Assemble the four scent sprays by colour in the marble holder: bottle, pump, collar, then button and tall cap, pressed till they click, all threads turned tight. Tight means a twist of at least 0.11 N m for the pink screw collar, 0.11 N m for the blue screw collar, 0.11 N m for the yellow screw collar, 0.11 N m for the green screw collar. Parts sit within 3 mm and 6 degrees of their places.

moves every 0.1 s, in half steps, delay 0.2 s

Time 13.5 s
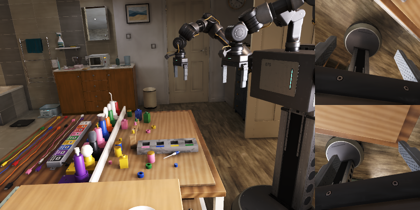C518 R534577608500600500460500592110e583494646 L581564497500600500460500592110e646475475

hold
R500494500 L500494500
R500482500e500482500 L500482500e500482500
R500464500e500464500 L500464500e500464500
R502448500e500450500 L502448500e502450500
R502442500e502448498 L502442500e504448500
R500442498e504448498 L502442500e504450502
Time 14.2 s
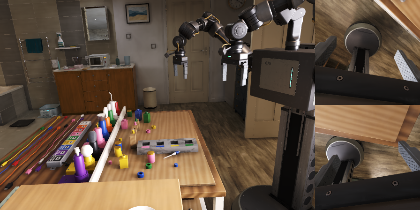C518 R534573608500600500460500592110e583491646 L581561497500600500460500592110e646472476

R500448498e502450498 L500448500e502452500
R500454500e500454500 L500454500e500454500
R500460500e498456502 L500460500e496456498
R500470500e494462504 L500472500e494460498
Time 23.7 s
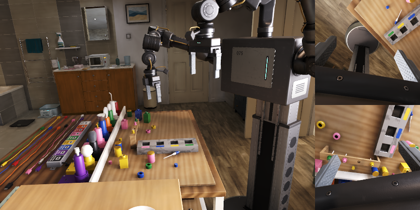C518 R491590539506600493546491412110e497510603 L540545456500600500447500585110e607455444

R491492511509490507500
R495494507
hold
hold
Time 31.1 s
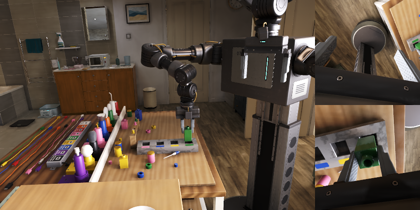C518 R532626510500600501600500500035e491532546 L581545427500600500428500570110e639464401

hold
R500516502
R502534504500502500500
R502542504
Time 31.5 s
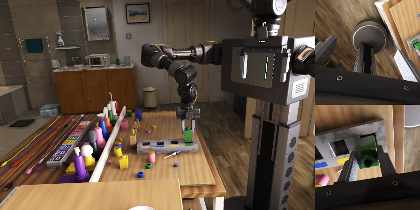C518 R532626510500600500600500501035e491532546 L581545427500600500428500570110e639464401

R500536504
R498522502
hold
hold
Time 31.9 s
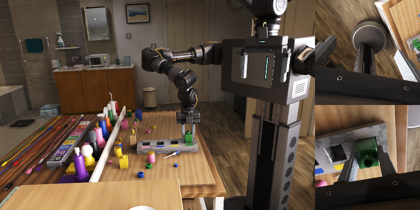C518 R533632510500600500600500500035e491538545 L581545427500600500428500570110e639464401

hold
hold
R500502500500500500513
hold
hold
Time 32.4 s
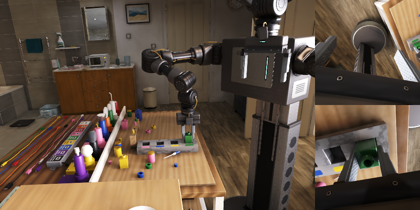C518 R533634511500600500600500500035e490539546 L581545427500600500428500570110e639464401

R500500500
R500484500
R500458500
R485434493498500500506
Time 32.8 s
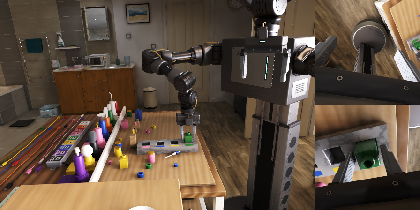C518 R532634511500600500600500500048e491539546 L581545427500600500428500570110e639464401

R462424482496498500500
R430438467494496501500
R405466455494496499500e493468547
R388494449492496499500e494492539
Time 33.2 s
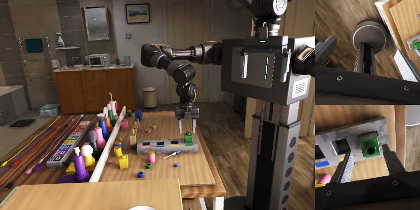C518 R530624509500600499600500501054e490531549 L581545427500600500428500570110e639464401

R382506446492496501500e496500522
R382510446492496501500
R384508445492496501500
R384508445490496501500
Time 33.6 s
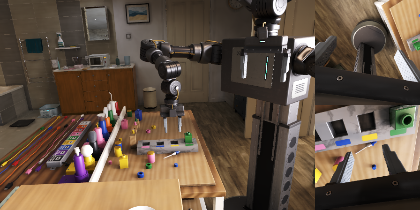C518 R510620500501600494600499503054e489527556 L581545427500600500428500570110e639464401

R384510443490494501500
R382510446490494501500
R382512444492496501500
R384510445492496501500
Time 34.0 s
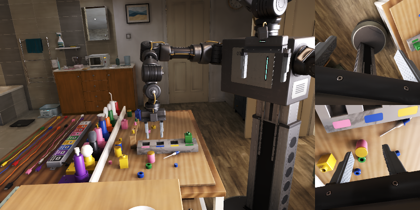C518 R488621490501599489600499506054e489529554 L581545427500600500428500570110e640465401

R386512443492496501500
R396516450492496501500
R417526458494498501500
R447524473496498502500
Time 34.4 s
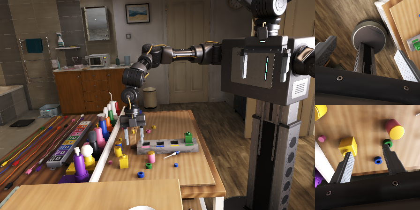C518 R469623481502599484600499509054e492533542 L581545427500600500428500570110e640465401

R477516486
hold
hold
hold
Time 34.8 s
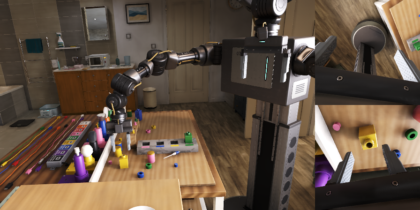C518 R454627474503598481599499511054e497540529 L581545427500600500428500570110e640465401

R504518500498502500500
R508536499498504500500
R510554501
R506558501500502500500
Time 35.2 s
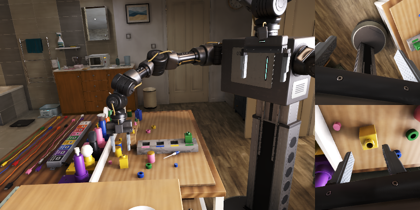C518 R454627474502598481599500511054e497540529 L581545427500600500428500570110e640465401

R502550500
R502536500
R500516498
hold
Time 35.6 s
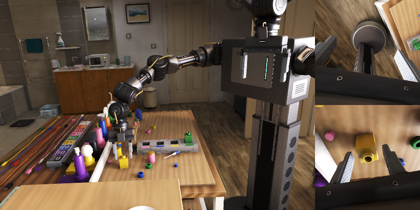C518 R456638474502598480600500509054e497547529 L581545427500600500428500570110e640465401

hold
R500500502500500500460
R500500500500500500460
R500500500500500500460
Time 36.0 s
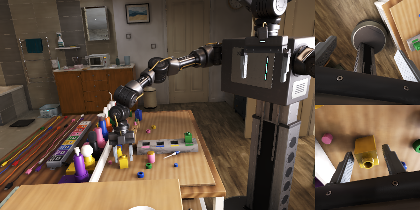C518 R456640474502598480600500509054e498549528 L581545427500600500428500570110e640465401

R500500500500500500460
R500500500500500500490
R500500500500500500490
R500500500500500500490
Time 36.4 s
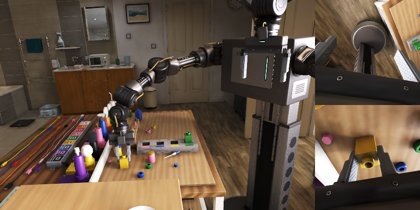C518 R456640474502598480600500509036e498549528 L581545427500600500428500570110e640465401

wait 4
R502478502
R509458507500502500500
R528434519500504500500
R556430535500504500500
R579438550500504500500
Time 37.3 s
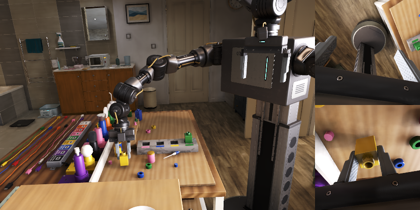C518 R457636474502598480600500508036e497546530 L581545427500600500428500570110e640465401

R594456559e469456610
R601476564500504498500e480470599
R605486562e487484588 Le500500500
R605496564500504498500e492500577
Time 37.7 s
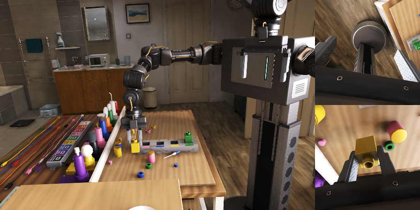C518 R471625484500598480600501506036e490536549 L581544428500600500428500570110e639464401

R607498564500504498500e495504569
R605496566500504498500e498500559
R605500566502504498500e499500546
R605508564502504498500e500508536
